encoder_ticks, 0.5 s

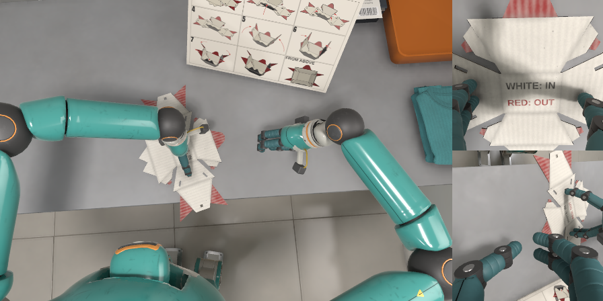R joints 58 79 -47 104 112 -69 -58, 443 -241 932, -1 52 -85, -1 85 52, 14, tips 0 -16 145, 12 15 146, -12 15 146. L joints 109 28 -106 90 101 -59 100, 441 -11 836, 0 0 -100, -94 -34 0, 126, tips 0 74 145, 12 -72 147, -12 -72 147. Torso joints 467. Base. Camera 242 -149 1772, 21 2 -98, 8 -100 0
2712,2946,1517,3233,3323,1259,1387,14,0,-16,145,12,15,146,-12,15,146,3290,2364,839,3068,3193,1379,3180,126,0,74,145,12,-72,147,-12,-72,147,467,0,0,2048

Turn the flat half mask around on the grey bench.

2715,2946,1519,3232,3324,1257,1387,14,0,-16,146,12,15,146,-12,15,146,3263,2370,854,2999,3212,1357,2869,111,0,70,147,12,-68,148,-12,-68,148,466,0,0,2048
